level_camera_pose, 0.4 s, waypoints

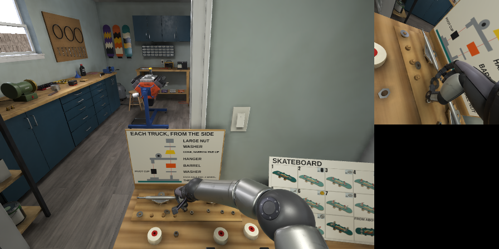R -23 606 490, 0 100 0, -50 0 87, 12, tips 14 21 91, 14 54 92, 6 38 53, -9 35 47. Base. Head 0 25. Camera 675, 0 43 90, 100 0 0
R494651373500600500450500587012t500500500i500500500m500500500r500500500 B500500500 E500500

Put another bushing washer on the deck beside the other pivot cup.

R496651373500600500450500587000t500505498i501492497 B506410502
